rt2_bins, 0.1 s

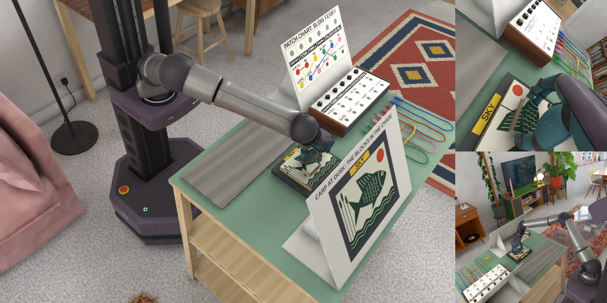R 628 135 806, 0 -1 -100, 4 100 -1, 55, tips 15 10 124, 23 79 125, 6 80 125, -10 42 56, -22 41 51. Base. Camera 955 -614 1725, -43 48 -76, 74 68 1

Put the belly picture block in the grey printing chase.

0 128 128 126 128 128 128 148 128 128 128 128 128 128 128 128 128 128 128 128 128 128 128 128 128 128
